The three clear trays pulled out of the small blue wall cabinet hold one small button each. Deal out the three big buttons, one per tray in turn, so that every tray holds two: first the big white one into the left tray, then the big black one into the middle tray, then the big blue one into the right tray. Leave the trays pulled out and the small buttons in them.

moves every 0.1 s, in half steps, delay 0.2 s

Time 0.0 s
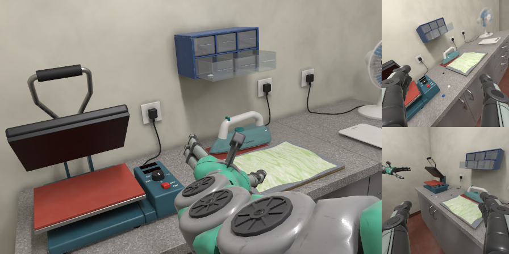C520 R657566442403507524524495597126t500425646i512574647m488574647e707507400 L513566385514518597588543479126t500575645i512426647m488426647e541528273

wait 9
L499502503t500499500i500501500m500501500
L498514517497500499500t500494500i500506500m500506500
L495528535491500501500t500488500i500512500m500512500
L494540552481496504500t500488500i500512500m500512500
L495544563473490505500t500490500i500511500m500511500
L495546563469484502500t500493500i500511500m500511500
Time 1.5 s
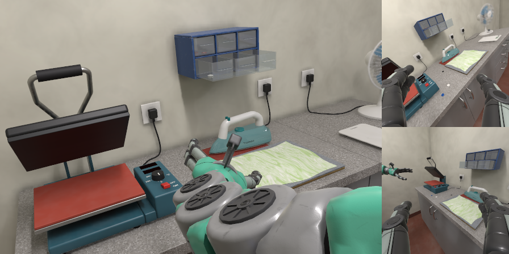C520 R657566442403507524524495597126t500425646i512574647m488574647e707507400 L512571390514522596588542478115t500567646i512435647m488435647e538528276

L496544560469480499500t500495500i500511500m500511500
L497542558469476499500t500495500i500511500m500511500
L495538554469476499500t500494500i500511500m500511500
L493534548468476498500t500493500i500511500m500511500
L496530544467478499500t500492500i500511500m500511500
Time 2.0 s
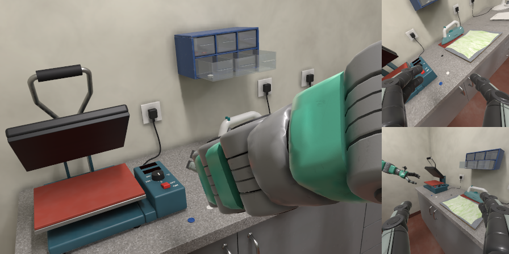C520 R657566442403507524524495597126t500425646i512574647m488574647e707507400 L510585408499551586592535481086t500556646i512452647m488452647e539516303

L497530541467480496500t500491500i500512500m500512500
L498530543469480495500t500491500i500512500m500512500
L497530546470480497500t500491500i500512500m500512500
L493528548470478497500t500492500i500512500m500512500
L495532547471478494500t500490500i500513500m500513500
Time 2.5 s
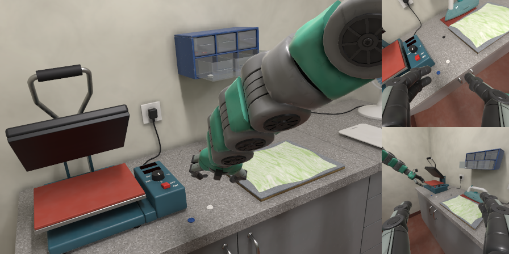C520 R657566442403507525524495597126t500425646i512574647m488574647e707507400 L509594419489572568596526488061t500545646i512467647m488467647e548505330

L495534547473480490500t500488500i500506500m500506500
L495534547473480490500t500488500i500506500m500506500
L492532546474480492500t500487500i500504500m500504500
L494536545475480489500t500493499i500502499m500502499
L494536545477482488500t500495499i500505499m500505499
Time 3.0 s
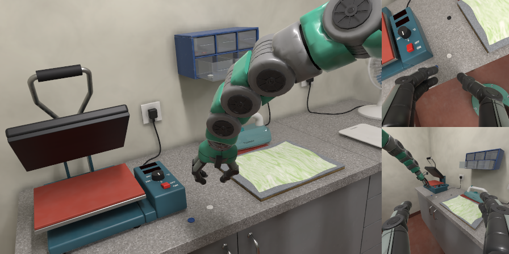C520 R657566442403507525524495597126t500425646i512574647m488574647e707507400 L507604433484590540599516503030t500527646i512480647m488480647e565511375

L493536544477482488500t500497500i500501500m500501500
L491538540477482485500t500497500i500501500m500501500
L492536537479484484500t500493498i500504499m500504499
L491534536480488486500t500499500i500499500m500499500
L488534535484490489500t500498500
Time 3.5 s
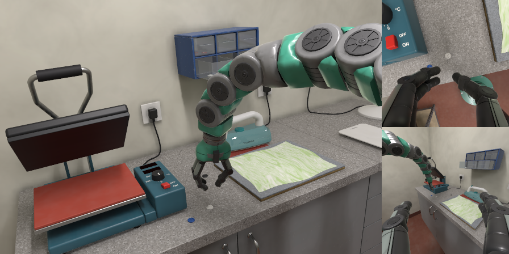C520 R657566442403507525524495597126t500425646i512574647m488574647e707507400 L506615444491599514598507517020t500521645i512483646m488483646e557525394

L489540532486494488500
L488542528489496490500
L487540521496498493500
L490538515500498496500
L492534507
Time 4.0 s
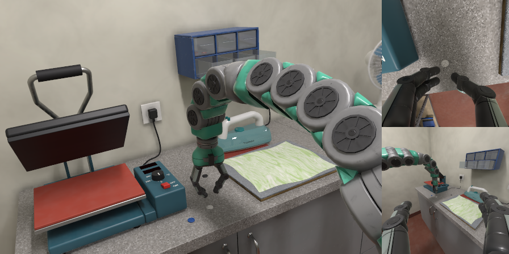C520 R657566442403507524524495597126t500425646i512574647m488574647e707507400 L505626452499600500598501521019t500519645i512482646m488482646e539538401

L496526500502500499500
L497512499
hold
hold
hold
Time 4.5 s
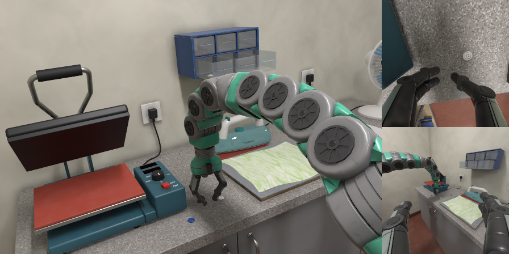C520 R657566442403507524524495597126t500425646i512574647m488574647e707507400 L505632453500600500598500522019t500519645i512482646m488482646e536542402

hold
L511494515500502500500
L524490530500504500500
L535492540500510500500
L539496547500516500500
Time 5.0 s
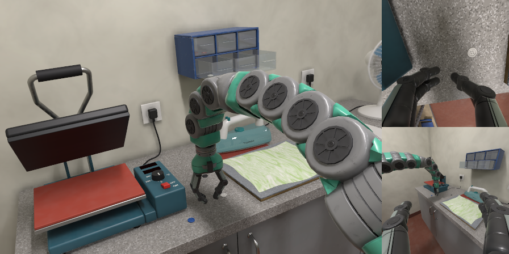C520 R657566442403507524524495597126t500425646i512574647m488574647e707507400 L507631456500600500598500520019t500519645i512482646m488482646e537542403

L535504544500514500500
L528508537500508500500
L523508528
L517510520
L509506511
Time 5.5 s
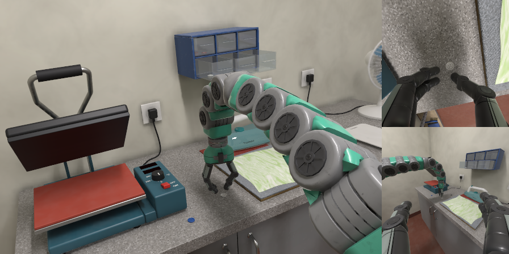C520 R657566442403507524524495597126t500425646i512574647m488574647e707507400 L515631466499600499599501511019t500519645i512482646m488482646e537546408

L502500503
hold
hold
L500500500
L500504500
L500510500
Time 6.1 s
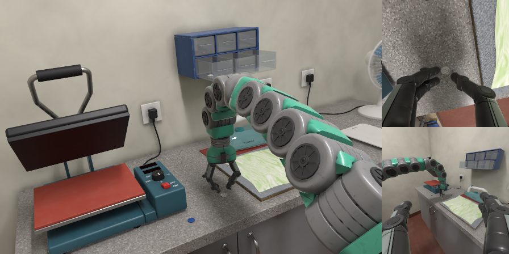C520 R657566442403507524524495597126t500425646i512574647m488574647e707507400 L517632468500600500599500511019t500519645i512482646m488482646e537548410

L500512500502500499500
L500512500
L499512498
L500512500
L500510500
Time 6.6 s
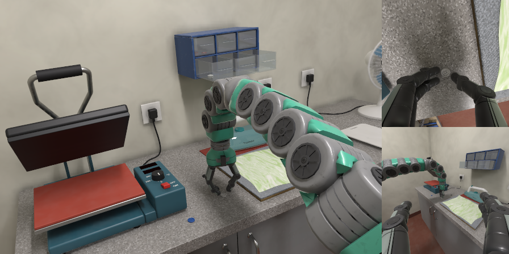C520 R657566442403507524524495597126t500425646i512574647m488574647e707507400 L517635468500600500599500511019t500519645i512482646m488482646e537549410

L500510500
L500512500
L500512500
L500500500
Lt500501500
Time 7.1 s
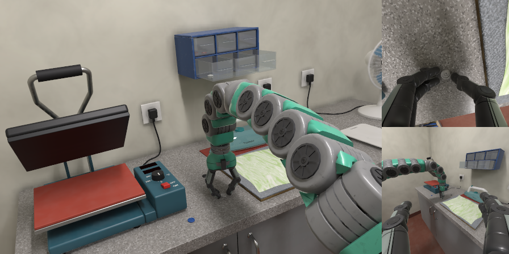C520 R657566442403507524524495597126t500425646i512574647m488574647e707507400 L517637468500600500599500511019t500519645i512482646m488482646e537550410

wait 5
Lt500496500i500505500m500504500
hold
L501500502t500496500m500505500
Lt500496500i500505500m500505500
Lt500496500i500505500m500505500
Lt500496500m500505500
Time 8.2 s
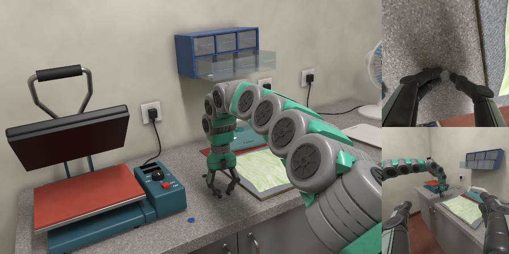C520 R657566442403507524524495597126t500425646i512574647m488574647e707507400 L517637468500600500599500511011t500515645i512487646m488487646e538550411

Lt500501500i500505500m500505500
Li500505500m500505500
Lt500502500i500505500m500500499
Lt500497499i500502499m500502499
Lt500491497i500504497m500505497
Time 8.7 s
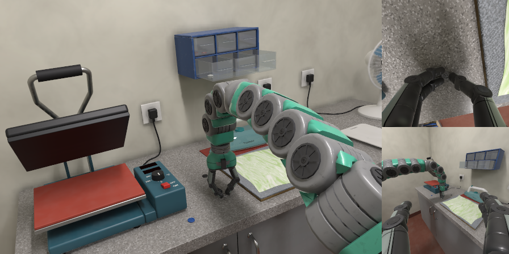C520 R657566442403507524524495597126t500425646i512574647m488574647e707507400 L517637468500600500599500511006t500515645i512493647m488492647e538550410

Lt500486495i500508496m500509497
Lt500488495i500508496m500509496
hold
hold
L500486500t500490496i500507497
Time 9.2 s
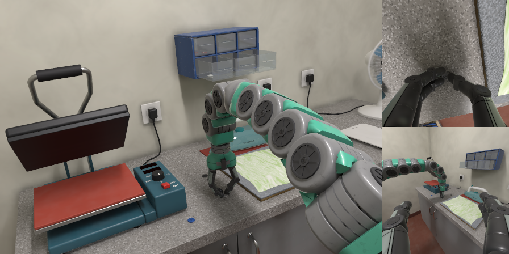C520 R657566442403507524524495597126t500425646i512574647m488574647e707507400 L517637468500600500599500511002t500512645i512493646m488492646e538550410

L501466502501500502500t500492497i500506497m500507497
L505444504505500504500t500493497i500505497
L508432509510500506500i500504498m500505498
L510434513516500507500t500494498e533460474
L512442512519500509500t500495498
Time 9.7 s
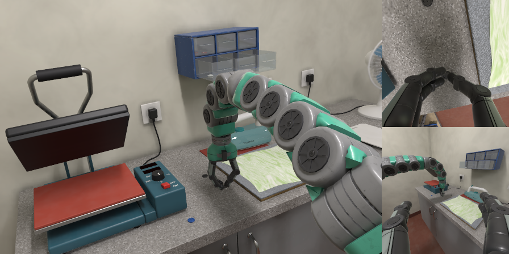C520 R657566442403507524524495597126t500425646i512574647m488574647e707507400 L517628469498600503599501511002t500512645i512493646m488492646e540546409

L512452512521500508500i500503499m500504498
L512450512522500510500
L512448512526498513500
L515442517529498513500t500496498
L516436519531498514500m500503499
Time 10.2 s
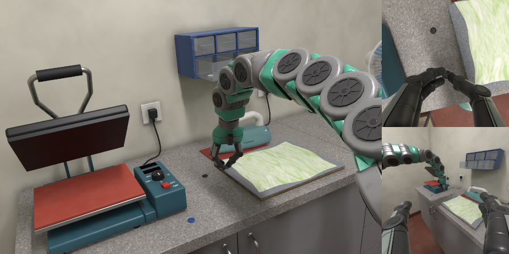C520 R657566442403507524524495597126t500425646i512574647m488574647e707507400 L520611473488596526599509512002t500512645i512493646m488492646e560532401

L518434519532500516500
L516434519534498515500
L517436520533498513500
L518436519534498515500
L519436521534500515500
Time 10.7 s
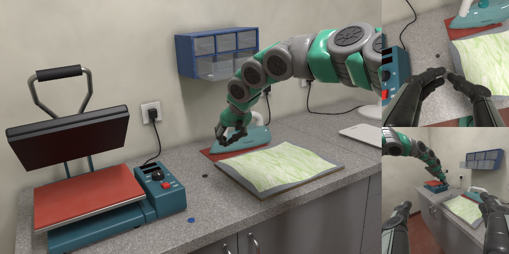C520 R657566442403507524524495597126t500425646i512574647m488574647e707507400 L523595478478583551597515517002t500512645i512493646m488492646e577524396

L519438521533500513500
L520432523532498511500
L522422526528498509500
L523410531521500504500
L523402535512500500500
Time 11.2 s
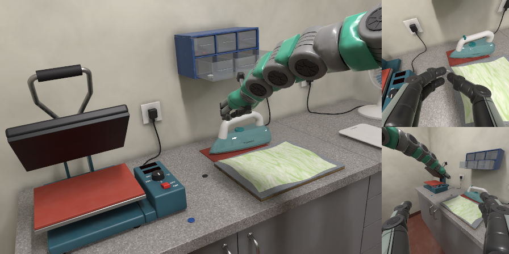C520 R657566442403507524524495597126t500425646i512574647m488574647e707507400 L528573485470558576595519523001t500511645i512494646m488492646e588514386

L521400536505500497500
L521402539504502495500
L518408543503504494500
L514412547e448474514
L504424551502504496500e434476518
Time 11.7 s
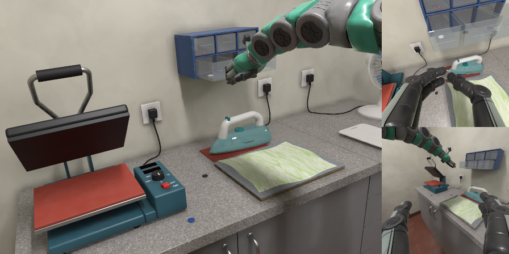C520 R657566442403507524524495597126t500425646i512574647m488574647e707507400 L534548495471555578596516525002t500512645i512494646m488492646e590511387

L494444552504502495500e428488524
L489466553e426502532
L485474553e427512538
L479490554503504498500e431524545
L473504557e436532549
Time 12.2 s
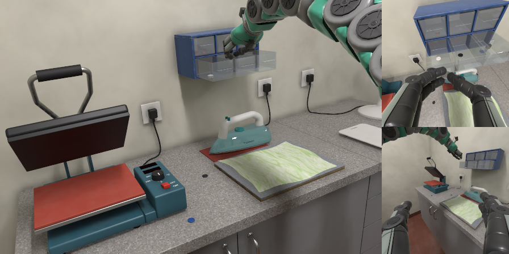C520 R657566442403507524524495597126t500425646i512574647m488574647e707507400 L534532509472555579596513525001t500512645i512494646m488492646e570509396

L472514556e442544555
L474514550e451548554
L479510540e463544547
L485510530502500499500
L488506519
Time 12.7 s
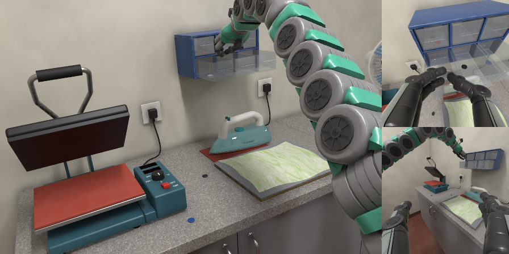C520 R657566442403507524524495597126t500425646i512574647m488574647e707507400 L527533522474555579597512523001t500512645i512494646m488492646e555520410

hold
hold
hold
L498510504
L497520506497500499500
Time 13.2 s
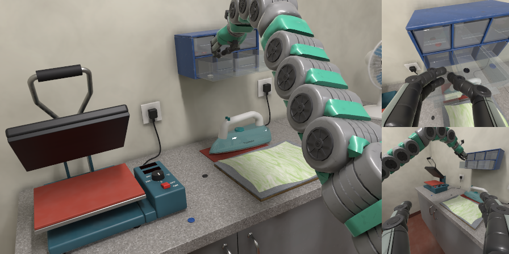C520 R657566442403507524524495597126t500425646i512574647m488574647e707507400 L526534525474554580597512523002t500512645i512494646m488492646e554523413

L497522506
L497518506497500499500
L499514505
L499512503
Lt500498499i500499500m500501499
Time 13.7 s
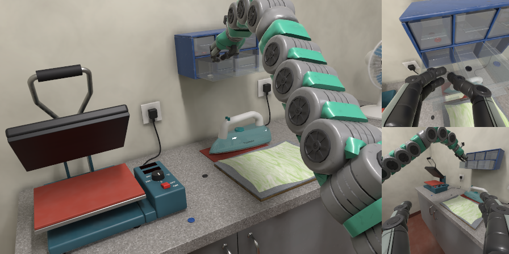C520 R657566442403507524524495597126t500425646i512574647m488574647e707507400 L525539527474556579597512523002t500512645i512494646m488492646e553526415

Lt500502501i500494501m500497500
Lt500504501i500491501m500494500
Lt500505501m500494500
hold
hold
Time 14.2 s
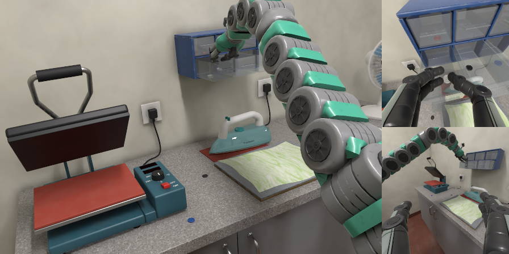C520 R657566442403507524524495597126t500425646i512574647m488574647e707507400 L525540527474556579597512523008t500514645i512488646m488488646e553526414

hold
hold
hold
L506480490
L511462480e506482487
L517464467499500503500e513468467
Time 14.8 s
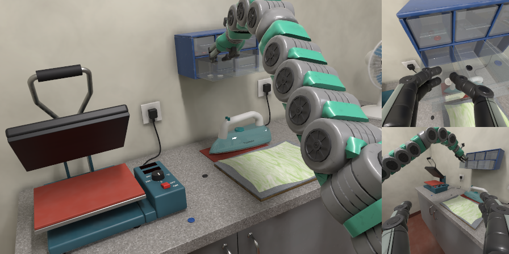C520 R657566442403507524524495597126t500425646i512574647m488574647e707507400 L525538526474556579597512523014t500516646i512485647m488485646e553525414

L521480457498502504500e527454447
L523486452498504504500t500502500i500498500m500498500e540448442
L521494453497506506500i500497500m500497500e547456447
L518508455494506510500t500502500e547470454
L513514460495506512500e549480462
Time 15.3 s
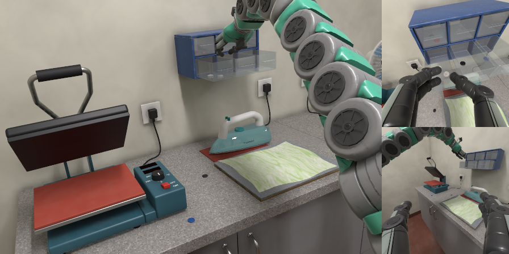C520 R657566442403507524524495597126t500425646i512574647m488574647e707507400 L531532515474556579597516520017t500518646i512484647m488484646e562513401

L512520461494508513500
L505530462493510516500
L497550463492512521500
L485566467490514527500
L482578473487516529500
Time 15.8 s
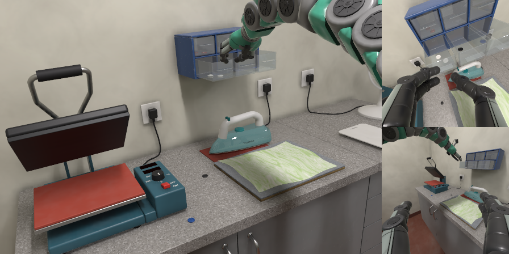C520 R657566442403507524524495597126t500425646i512574647m488574647e707507400 L532540504473555579594531511019t500519646i512482647m488482646e578509392

L476582479486516531500
L475584485486518531500
L475582489485518530500
L472580491481516527500
L475576494475516524500
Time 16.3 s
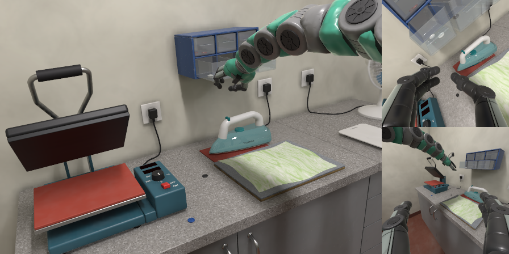C520 R657566442403507524524495597126t500425646i512574647m488574647e707507400 L525561498470556578582556491019t500519646i512482647m488482646e579512391

L474570495472516519500
L474566495469516514500
L475562494468518509500
L476556495470520508500
L475560496469520507500
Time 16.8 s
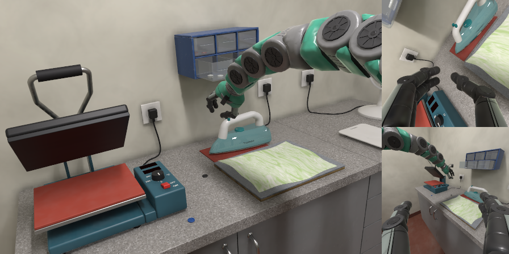C520 R657566442403507524524495597126t500425646i512574647m488574647e707507400 L518580496472570566569563463019t500519646i512482647m488482646e571519398

L478560499469520507500
L477560500471522506500
L478564502472522503500e424550524
L479562503473524502500e421552528
L478562506474524499500e424548536
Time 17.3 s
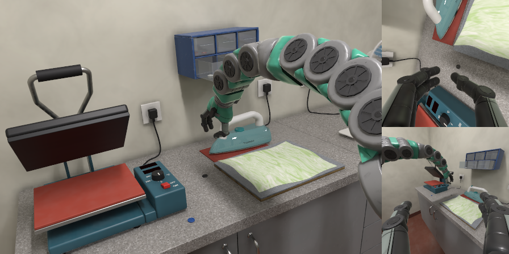C520 R657566442403507524524495597126t500425646i512574647m488574647e707507400 L512598495477585547555551434019t500519646i512482647m488482646e555530405

L480560509475518496500e430548543
L483562510476514495500e441556549
L485564514478512494500e450562553
L484570516480510493500e459570557
L484570516485506495500e474564550
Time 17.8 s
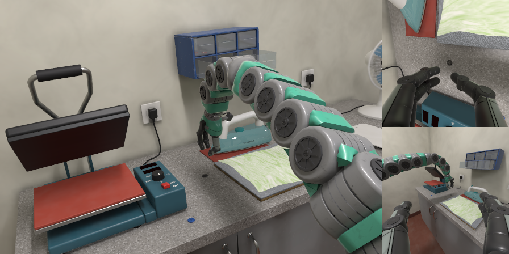C520 R657566442403507524524495597126t500425646i512574647m488574647e707507400 L507615497486595529543532416020t500519646i512482647m488482646e537545417

L489562516492502498500e486554536
L494548513e493542523
L495538512e495532515
L499520510e500516507
Le501504502
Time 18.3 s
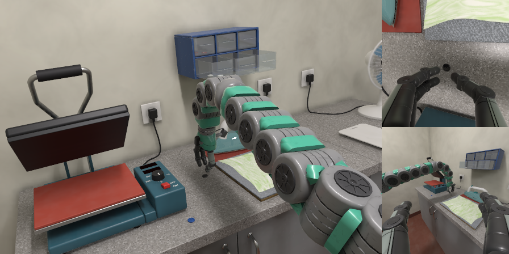C520 R657566442403507524524495597126t500425646i512574647m488574647e707507400 L504630500490597521542523412020t500519646i512482647m488482646e532559426

L500500500500500500500
hold
hold
L499500503
L498502508
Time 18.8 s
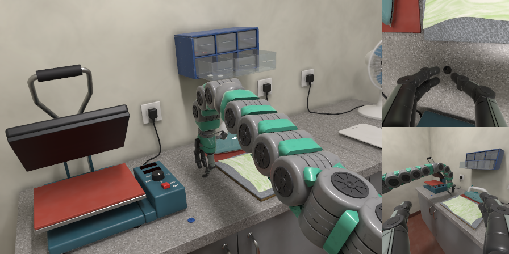C520 R657566442403507524524495597126t500425646i512574647m488574647e707507400 L504631501490597521542523412020t500519646i512482647m488482646e532560426

L494504510
L494506510
L495506508
L496502509e501512509
L494504510e502512511
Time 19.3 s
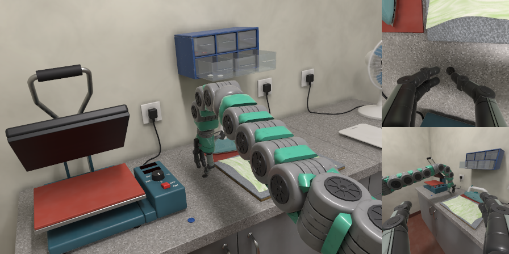C520 R657566442403507524524495597126t500425646i512574647m488574647e707507400 L503632503490597521542523412020t500519646i512482647m488482646e531564428

L495506508e501512509
L498510504e503504505
L497510502e504494502
L500512500e505492501
L502512499
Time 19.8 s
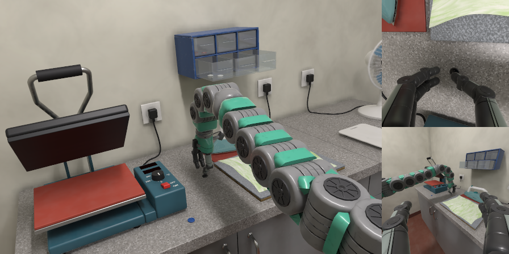C520 R657566442403507524524495597126t500425646i512574647m488574647e707507400 L501634505490597521542524412020t500519646i512482647m488482646e531567431

L500510500
L500500500
Lt500502501
hold
hold
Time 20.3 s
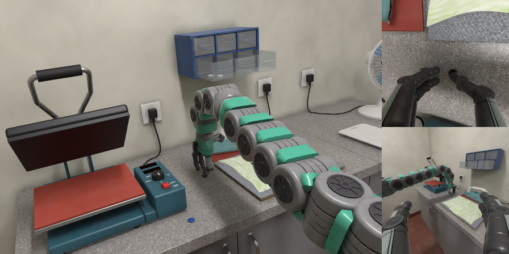C520 R657566442403507524524495597126t500425646i512574647m488574647e707507400 L502635505490597521542523412019t500518645i512482647m488482646e531567431

Lt500502500
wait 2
L504500495
L506500487
L510500478t500502501
L515500470t500500501
L516500468
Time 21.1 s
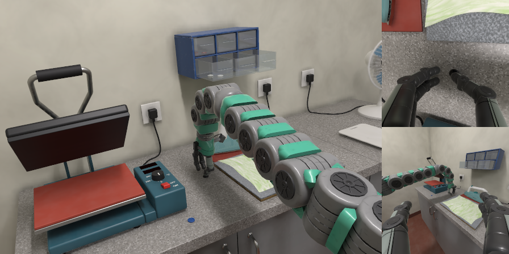C520 R657566442403507524524495597126t500425646i512574647m488574647e707507400 L502635503490597521542524412020t500519645i512482647m488482646e533561428

L516500465
L515500466t500501500
L514498469t500502500
L509488481t500501500
L505476492
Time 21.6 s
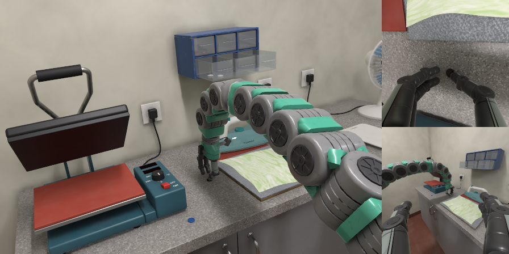C520 R657566442403507524524495597126t500425646i512574647m488574647e707507400 L507636494490597522542524412019t500519646i512482647m488482646e539549422

L506476490
L509480483
L506488487
hold
L500498500
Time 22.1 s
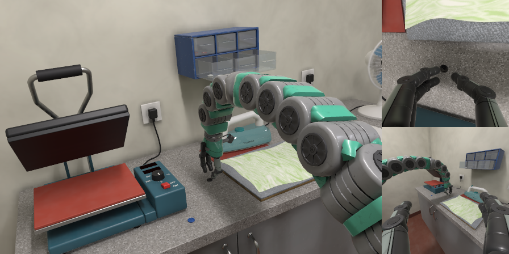C520 R657566442403507524524495597126t500425646i512574647m488574647e707507400 L509630490490597522542524412020t500520646i512482647m488482646e541543419

hold
L500500500499500498500
L500498500492500495500
L500496500484500493500
L499502503481500491500
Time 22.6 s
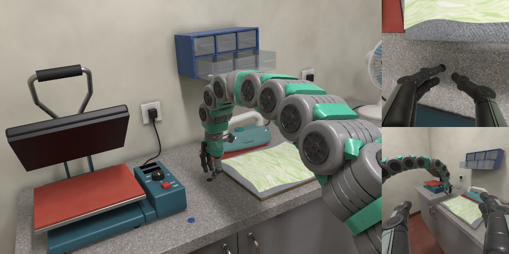C520 R657566442403507524524495597126t500425646i512574647m488574647e707507400 L509630489491598520542522412020t500519646i512482647m488482646e540544420

L498508501480500489500e470558541
L498512501481500491500e479564543
L499514498484500493500e487564538
L499514498491500496500
hold
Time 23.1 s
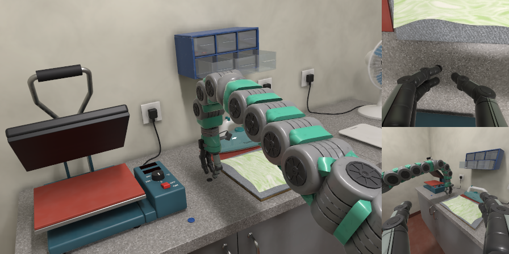C520 R657566442403507524524495597126t500425646i512574647m488574647e707507400 L509631489499600503543503410020t500519646i512482647m488482646e533559430

L500500500498500501500
hold
hold
L496496509503500501500
L492490518506500503500e509506511
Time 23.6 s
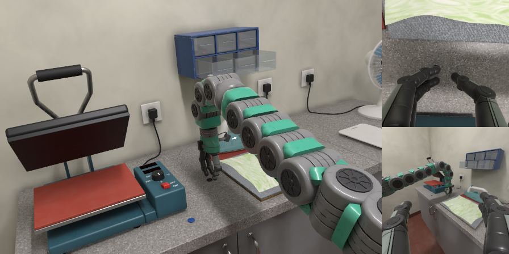C520 R657566442403507524524495597126t500425646i512574647m488574647e707507400 L509632489500600500543500410020t500519646i512482647m488482646e533561431

L491496519e510510513
L493506516504500502500
R500500500 L494510510
hold
hold
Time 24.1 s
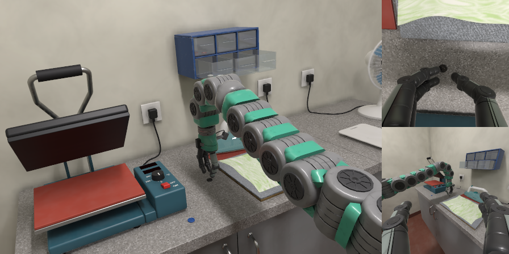C520 R657566442403507524524495597126t500425646i512574647m488574647e707507400 L507631493498600503543504410020t500519646i512482647m488482646e534565433

hold
L499512503
L498524504
L499524503
L500518500
